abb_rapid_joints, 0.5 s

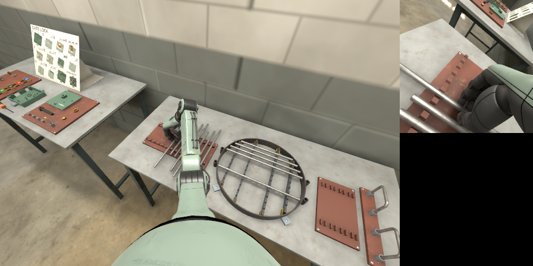R joints -1 38 69 24 -91 -55, 724 99 35, -7 -13 -99, 49 86 -15, 9, tips 19 41 148, 31 69 151, 8 69 150, -13 48 80. Torso joints 616. Head -3 49. Camera 108 -4 774, 66 -4 -75, -6 -100 0
MoveAbsJ [-1.4,38.1,69.4,23.8,-91.5,-54.7], vmax, fine, tool0;
g_MoveTo 9.3;
Set_thumb [19.4,40.6,148.1];
Set_index [31.2,68.9,150.6];
Set_middle [8.3,69.3,149.9];
Set_ring [-13.4,48.1,79.7];
Set_torso [616.4];
Set_head [-3.2,48.7];

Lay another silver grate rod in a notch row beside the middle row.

MoveAbsJ [-1.4,38.0,69.2,23.7,-91.4,-54.7], vmax, fine, tool0;
g_MoveTo 0.0;
Set_thumb [22.3,66.0,138.8];
Set_index [28.6,55.3,145.2];
Set_middle [7.4,57.8,144.2];
Set_ring [-13.4,48.4,74.9];
